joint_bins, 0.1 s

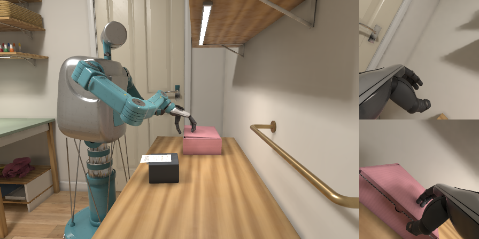R joints 67 26 -78 114 15 -90 78, 516 -58 102, 18 0 -98, 98 2 18, 52, tips 15 13 124, 21 80 125, 4 80 125. L joints 25 46 -65 132 -54 -93 159, 471 221 165, 94 -26 -23, -30 -93 -21, 39, tips 15 -20 125, 21 -74 126, 4 -74 125. Torso joints 261. Base. Camera 551 -1184 378, -6 98 -19, 100 6 0

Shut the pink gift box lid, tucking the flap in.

127 128 128 128 127 129 128 137 128 128 128 128 128 128 128 128 128 128 128 128 128 128 128 128 105 128 128 128 128 128 128 128 128 128 128 128 128 128
